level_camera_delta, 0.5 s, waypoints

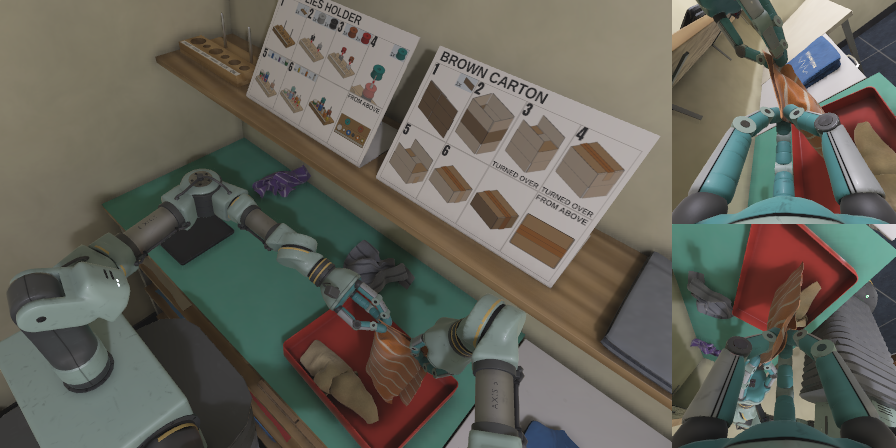R 217 758 399, -19 94 29, -74 5 -67, 0, tips 0 -10 148, 5 5 148, -5 5 148. L 145 778 480, 78 26 -56, -61 19 -77, 0, tips 0 8 148, 3 -6 148, -7 -5 148. Base. Camera 1043, 4 71 70, 100 -6 0

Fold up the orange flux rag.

R496501496500500500541t500530479i466478467m532480469 L494503495500500501541t500470479i468523468m535520468 B500500500
